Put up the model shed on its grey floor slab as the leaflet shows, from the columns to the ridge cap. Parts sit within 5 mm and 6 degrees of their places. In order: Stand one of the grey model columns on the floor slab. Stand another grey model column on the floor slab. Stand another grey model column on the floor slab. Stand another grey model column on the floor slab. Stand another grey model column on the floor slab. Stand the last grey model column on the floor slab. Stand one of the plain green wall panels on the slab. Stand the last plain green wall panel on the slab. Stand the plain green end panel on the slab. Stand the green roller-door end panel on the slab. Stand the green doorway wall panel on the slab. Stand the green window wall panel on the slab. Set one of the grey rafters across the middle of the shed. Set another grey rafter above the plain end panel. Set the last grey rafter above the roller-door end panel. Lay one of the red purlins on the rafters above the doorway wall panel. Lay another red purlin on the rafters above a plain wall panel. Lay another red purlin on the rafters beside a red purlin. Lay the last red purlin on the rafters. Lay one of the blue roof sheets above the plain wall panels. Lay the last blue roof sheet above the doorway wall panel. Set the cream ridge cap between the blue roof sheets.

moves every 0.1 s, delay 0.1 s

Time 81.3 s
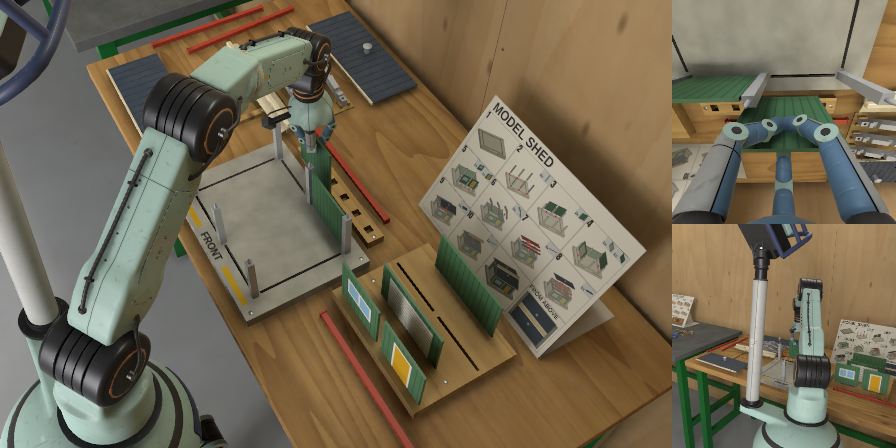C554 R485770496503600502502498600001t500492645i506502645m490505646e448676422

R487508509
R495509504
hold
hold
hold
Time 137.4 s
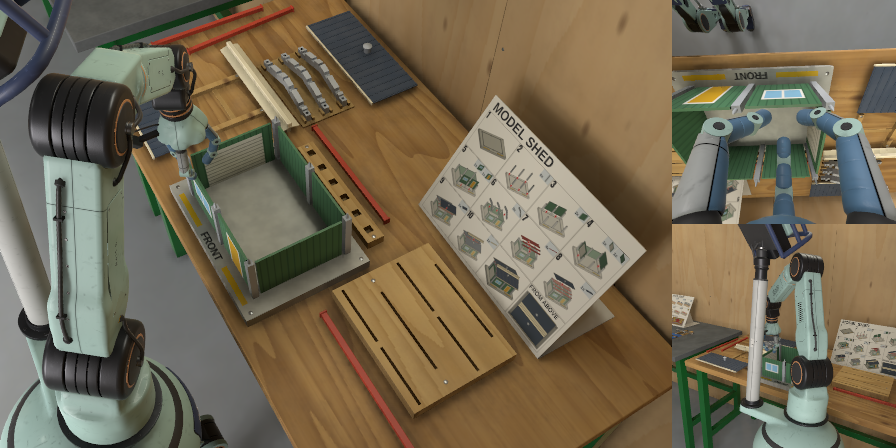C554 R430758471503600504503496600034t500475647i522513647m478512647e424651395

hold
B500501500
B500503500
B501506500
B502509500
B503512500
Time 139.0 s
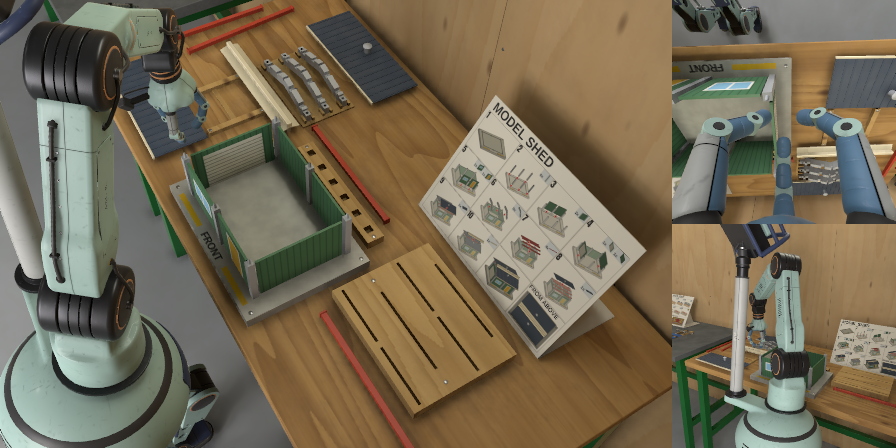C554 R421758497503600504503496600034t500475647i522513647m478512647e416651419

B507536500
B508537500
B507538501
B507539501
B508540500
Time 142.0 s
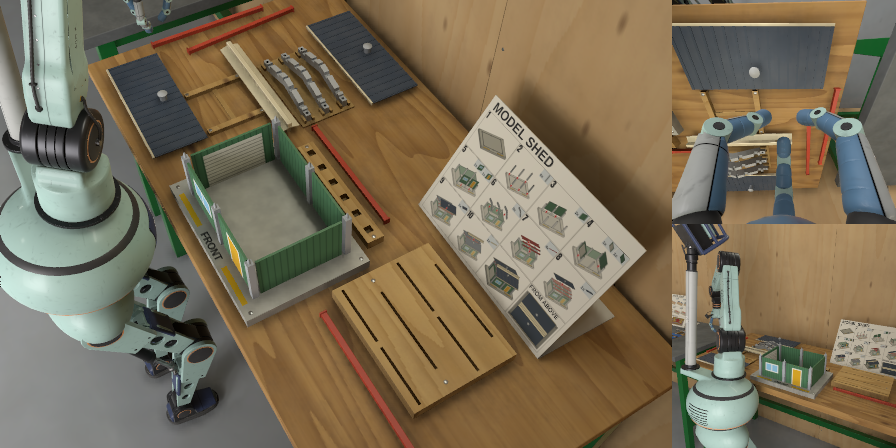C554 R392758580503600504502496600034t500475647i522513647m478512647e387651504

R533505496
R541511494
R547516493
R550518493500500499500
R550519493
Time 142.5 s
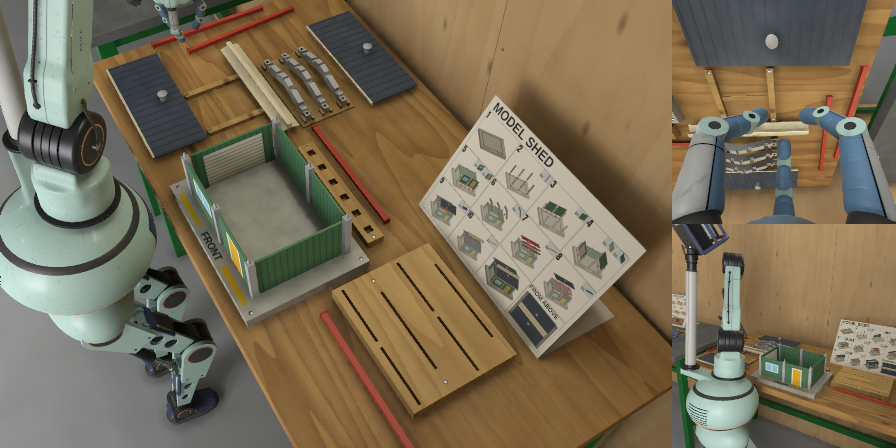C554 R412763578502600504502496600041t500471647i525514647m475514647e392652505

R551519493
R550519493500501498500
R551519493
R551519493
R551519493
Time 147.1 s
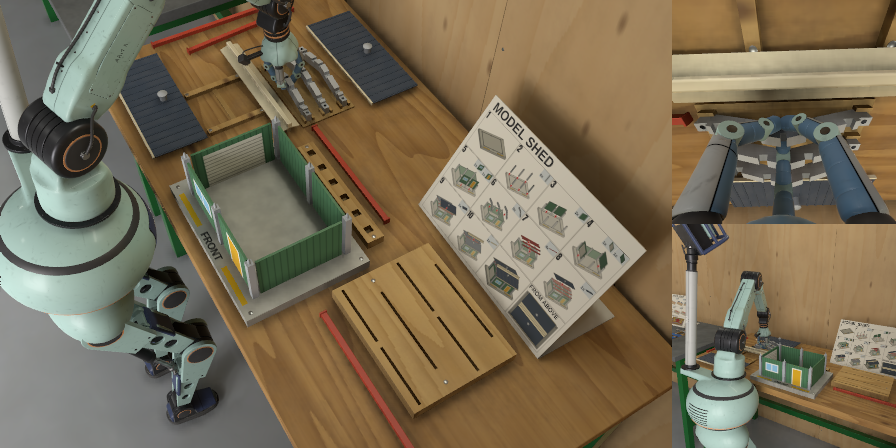C554 R466796571504600504503496600008t500489644i506500645m483509647e423675520

R500474500499501500500i481495488
R500465500499503500500m524486485
R500458500500508500500
R500455500500513501500
R501454499500516501500i480497488
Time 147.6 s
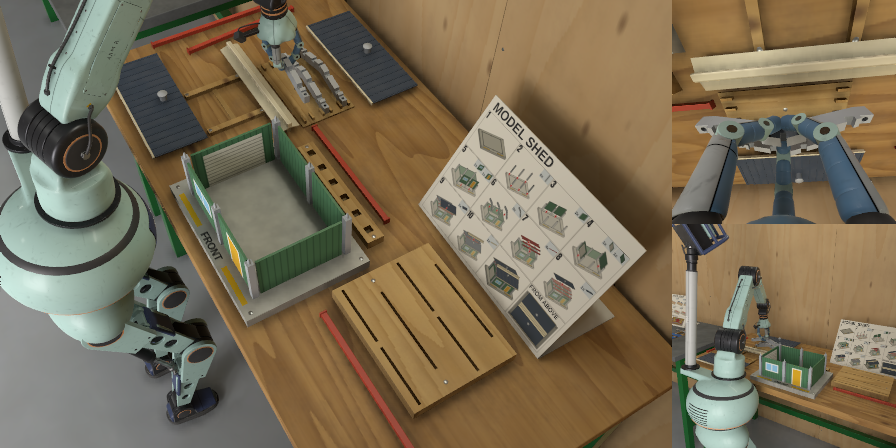C554 R466779571505600503511496599008t500489644i506499645m484509647e418668515

R501456496500517500500
R500461489499517500500
R499468480499516501500
R498476470500516501500
R498483462500517501500i480498488
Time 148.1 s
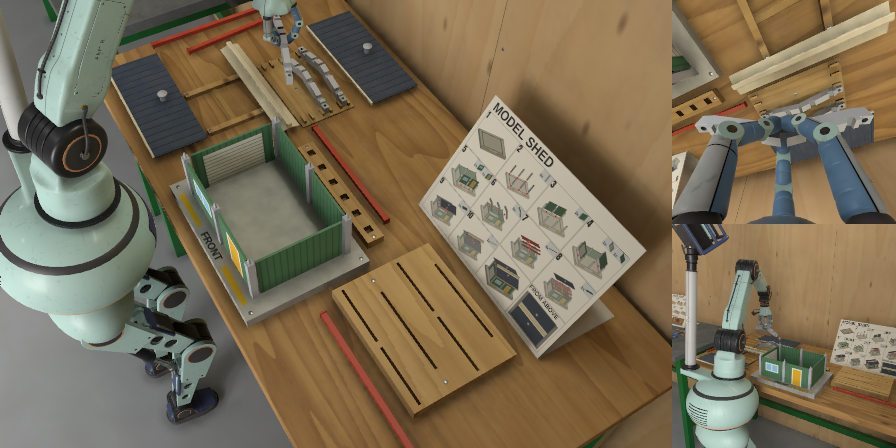C554 R466758565505600501541497591008t500489644i506499645m483509647e412659507

R498491457499517500500
R498496456499518500500
R497498456499518500500
R498499456499517500500i480499489m524485484
R498499455499517500500
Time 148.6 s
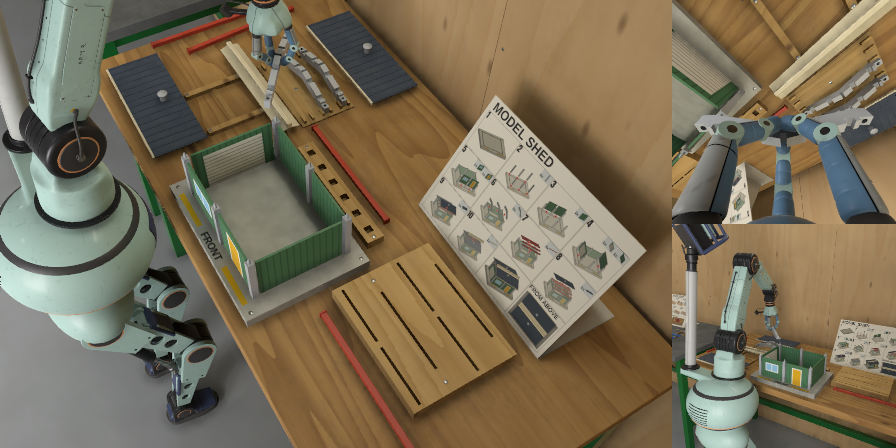C554 R465754541505600500568497573008t500489644i506500645m483509647e405652493

R498499455499517500500
R497498455499518500500
R497498456499518500500i480500489
R498499455499517500500
R498499455499517500500
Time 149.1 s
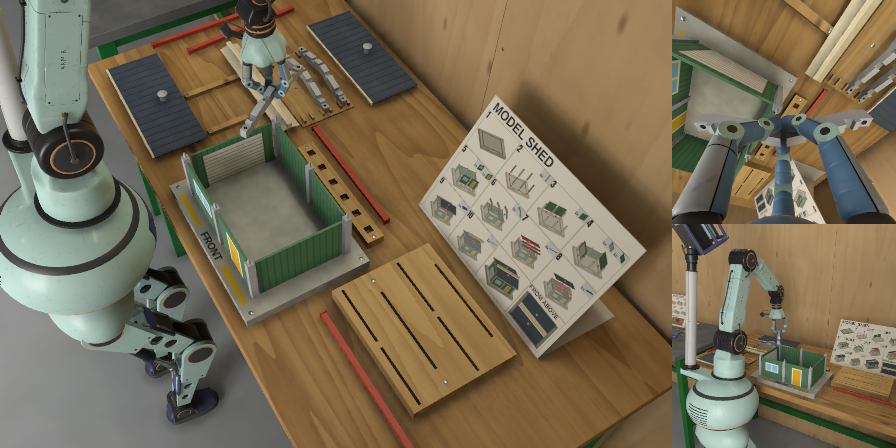C554 R464754517504600498588497547008t500490644i506500645m483508647e397647483

R497499455499518500500
R497498455499518499500
R498498456499517499500i480501490
R498499455498517499500
R498500455498516500500m525484483
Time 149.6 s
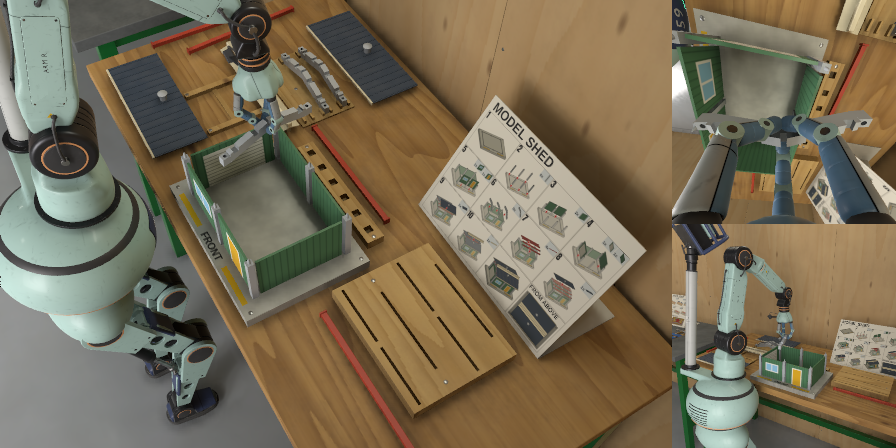C554 R463753493504600496599496516008t500490644i506500645m483508647e390645477

R498501455499514500500
R498503460499509500500
R499506469499504499500t500511494i481492486m524488485
R500509482
R500509493499500500500
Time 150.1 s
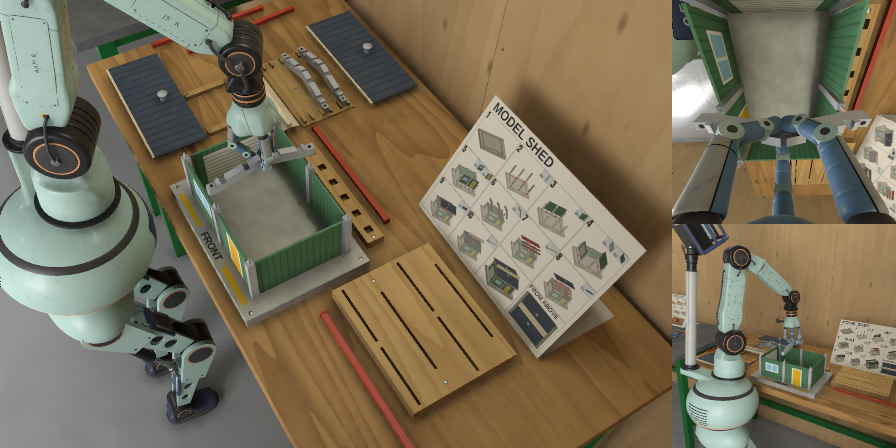C554 R462755472504600495600496498008t500490644i506500645m483509647e387644476

hold
hold
Ri480494487m523486486
hold
hold
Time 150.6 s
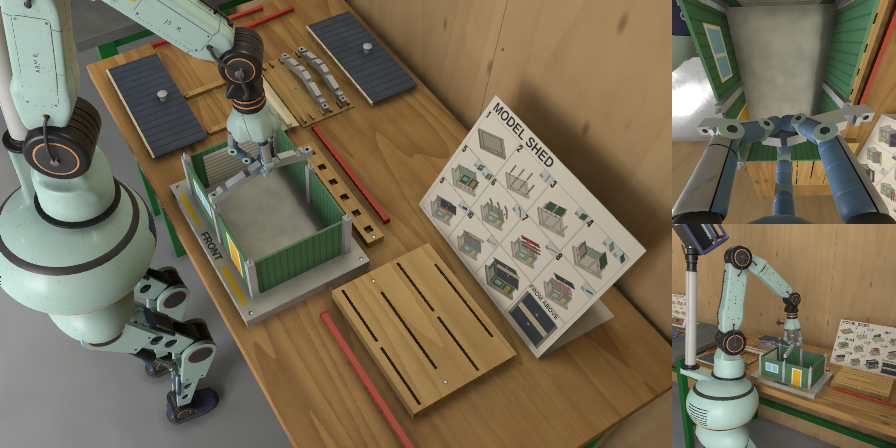C554 R462757472504600494600496498008t500490644i506499645m484509647e389644476

R500502500498504499500m523485486
R500504500497506498500
R500504500498504498500i480495487
R500503500
R500504500
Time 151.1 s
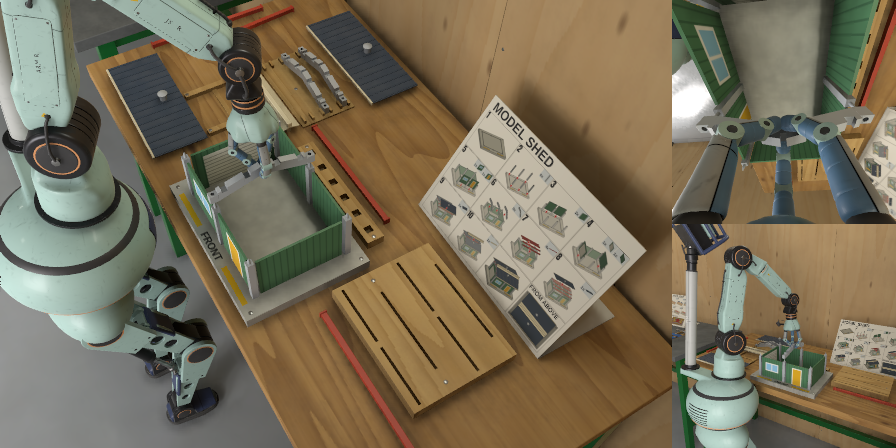C554 R462759471506599491599493492008t500490644i506499645m483509647e389645476

R500505500
R500506500
R500507500
hold
hold
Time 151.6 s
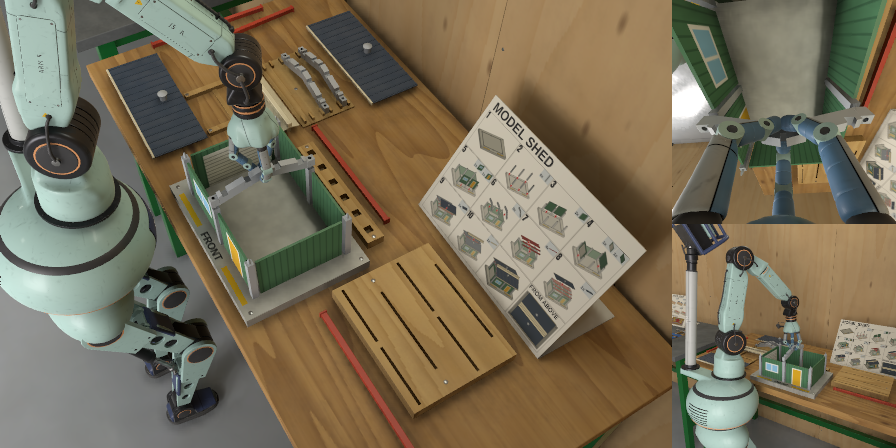C554 R462762471506599491599494492008t500490644i506499645m483509647e391645476

hold
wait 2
R500504500i479496487m523485485
R500507500t500508496i485495491m517488490
R500505500t500503498i494499497m506496497
Rt500499500i501500500m499501500
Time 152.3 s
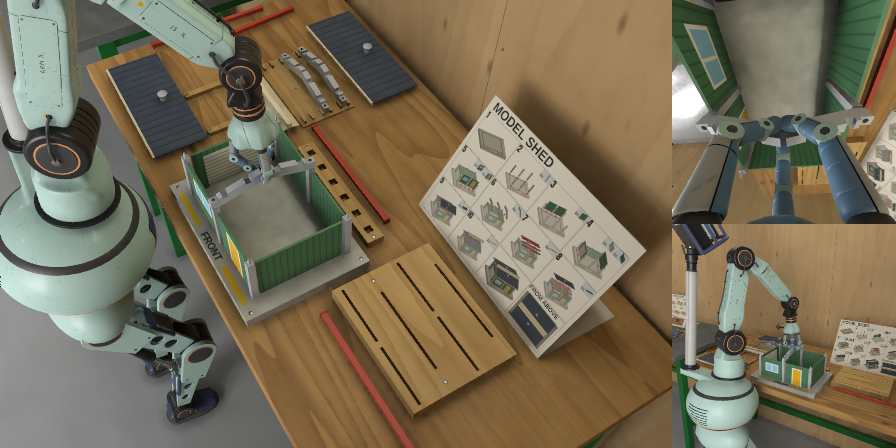C554 R462763471506599491599493492008t500489644i506499645m483508647e392645476

R499501500t500497500i503502500m498502500
Rt500495500i504503500m497502500
Rt500494501i512510501m496502499
Rt500494501i511510501m498502499
Rt500496502i507507502m502500500
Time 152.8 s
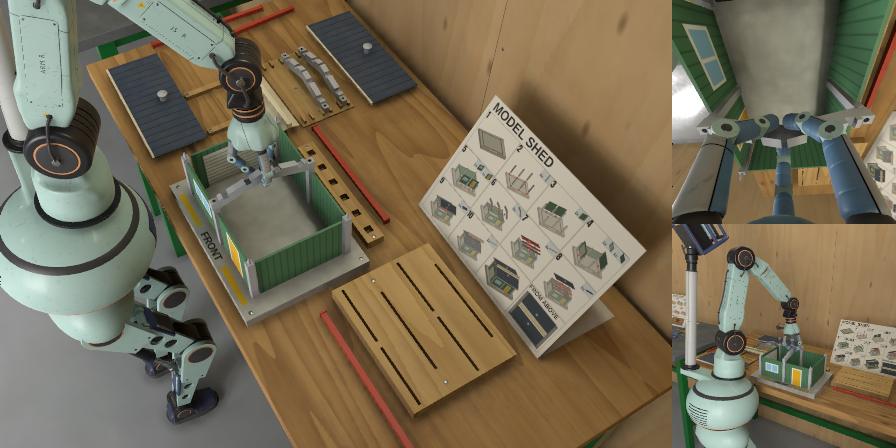C554 R461764471506599491599493492019t500484645i512503645m479511647e392645476

R500499500t500492501i507506501m498502500
R500490500t500491501i507505501m496502500
R501481501
R501478505i503502500
R501482511
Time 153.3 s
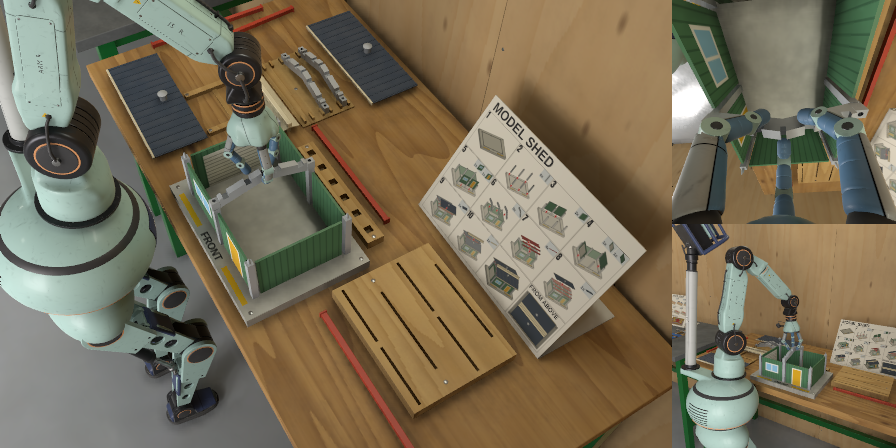C554 R462760472506599491599493492039t500473646i524513647m476514647e389645476

R504490523500497501500
R505499533500492501500
R506505538501487501500
R506507537501485501500
R506507537501483502500
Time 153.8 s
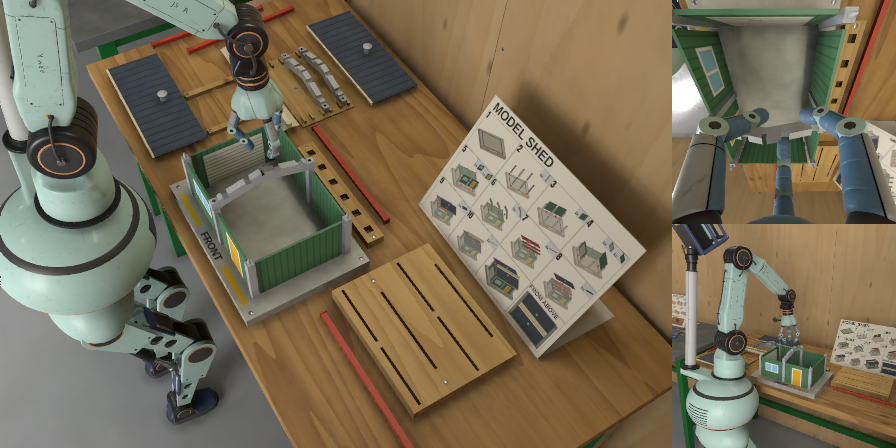C554 R464756485506599492600494503041t500472647i525514647m475514647e389645477

R506507536501483502500
R506508536501483501500
R505508536501483501500
R505507536501483501500
R506507536501482501500
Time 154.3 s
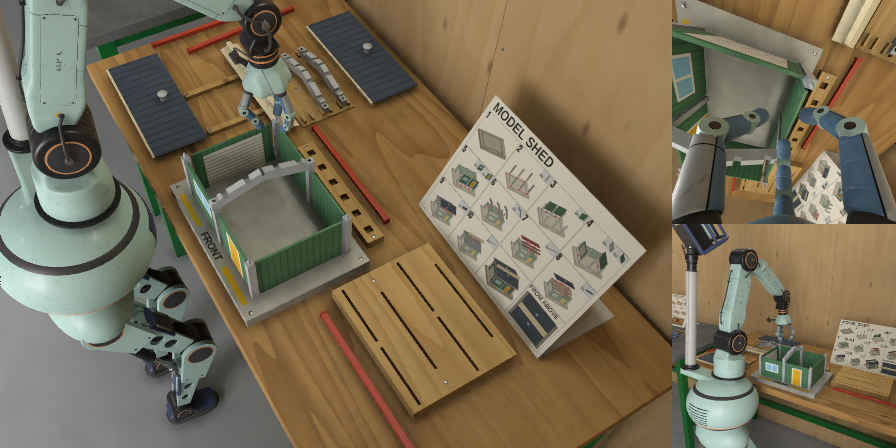C554 R467760505505600494594497534041t500472647i525514647m475514647e398647481

R506507536502483501500
R506507537502483501500
R506507536501483500500
R505508536501483500500
R505508536501483500500
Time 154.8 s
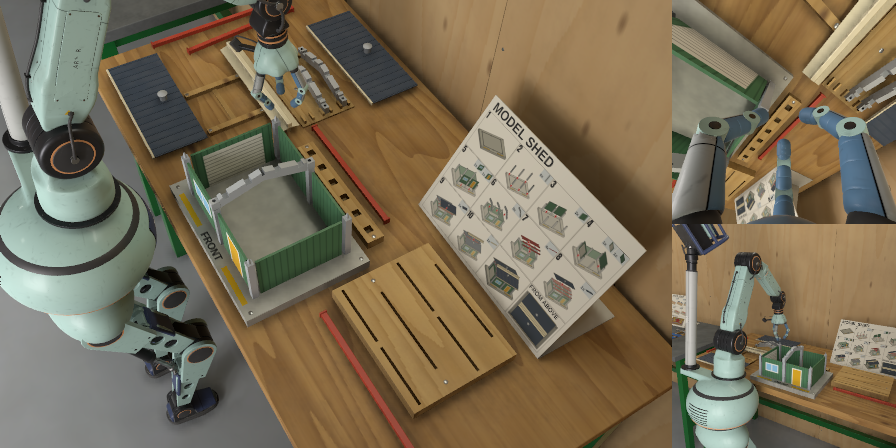C554 R470763524505600497578498562041t500472647i525514647m475514647e406651489

R506507537501482501500
R506507536501483501500
R505508536501483500500
R505507536501483500500
R506507536501483500500
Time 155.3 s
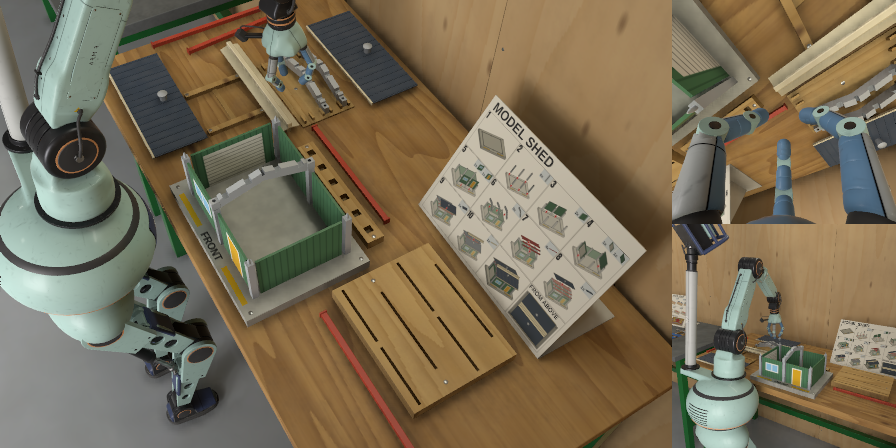C554 R472767544505600499554498584041t500472647i525514647m475514647e414657499

R506507536501483500500
R505508537501482500500
R505510536501483499500
R505513534501483499500
R505518532501484499500
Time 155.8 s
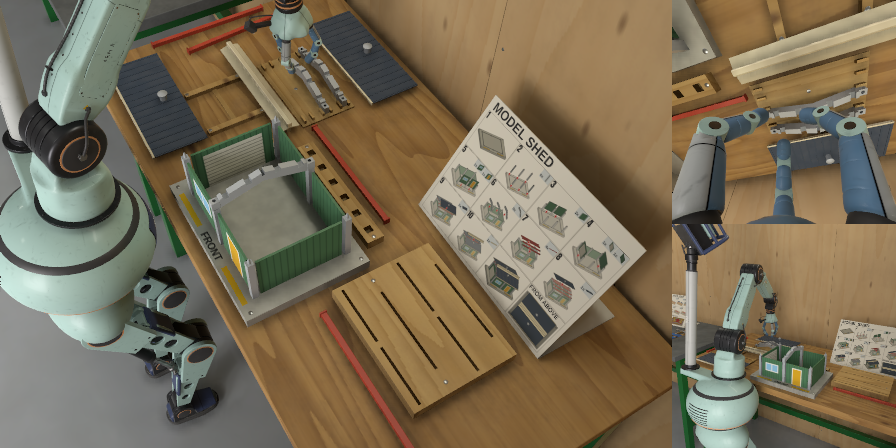C554 R475772564505600501525498597041t500472647i525514647m475514647e420666510

R504523528501486500500
R503527520501490500500
R502526511
R501520505501499499500
R500513501
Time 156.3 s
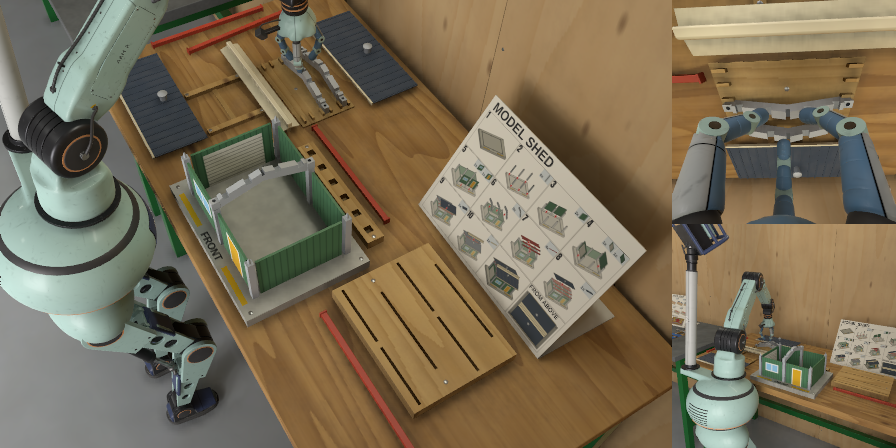C554 R477784577504600503503497600041t500472647i525514647m475514647e425676520

R500507500
hold
hold
hold
hold
R500505501
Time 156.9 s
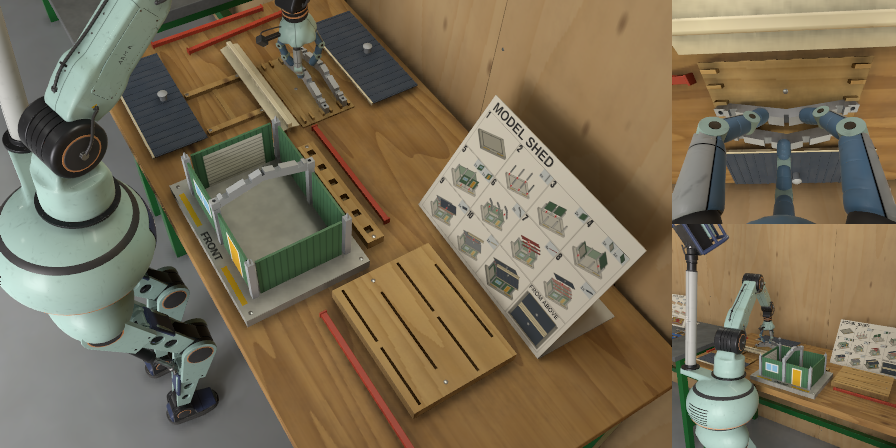C554 R477788577505600503503497600041t500472647i525514647m475514647e426678521

R500510501
R500516501500499500500
R500518501
R500515500
R500510500
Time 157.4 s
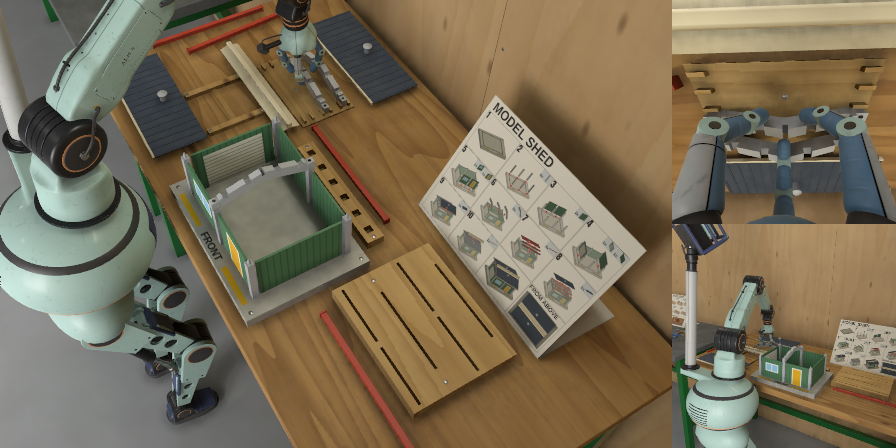C554 R477794578505600503502497600041t500472647i525514647m475514647e427681523

R500505500
hold
hold
Rt500505500i495498500m505497500
hold
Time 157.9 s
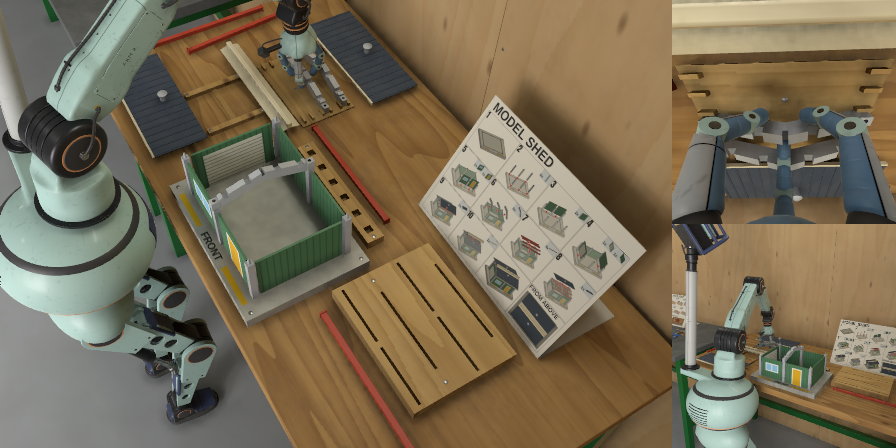C554 R477796578505600503502496600041t500472647i525514647m475514647e428682524

Rt500505500i495498500m505497500
Rt500505500i496497500m505497500
Rt500505500i496497500m505497500
Rt500505500i496497500m505497500
Rt500505500i495497500m505497500
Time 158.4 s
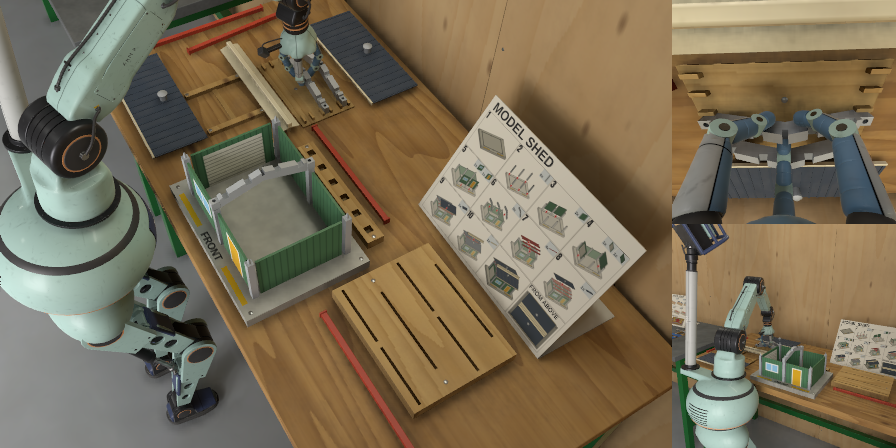C554 R477796578505600503502496600024t500481647i518510647m483510647e428682524

Rt500505500i495497500m501500500
Rt500499500i495497500
Rt500499500i494497500
Ri494497499
Ri493497499
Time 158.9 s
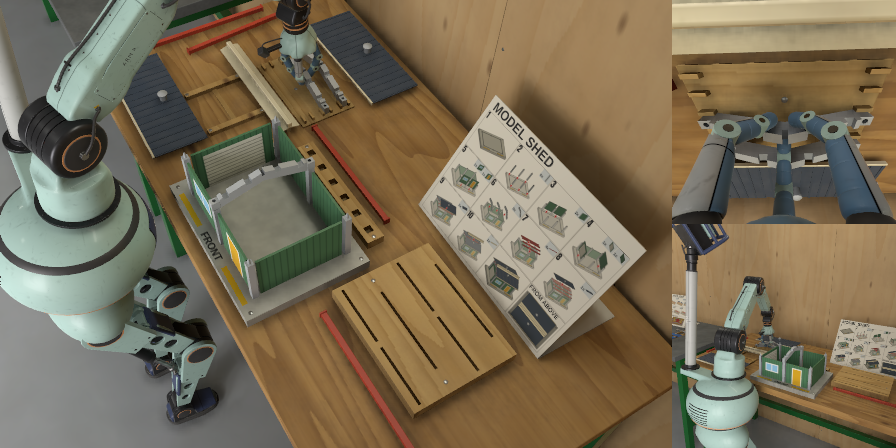C554 R477796578505600503502496600019t500482647i513506648m483510648e428682524

Ri492497499m502499499
hold
Rt500504498i493497496m508496497
Rt500511495i486493490m516492492
Rt500516492i479490484m524488486
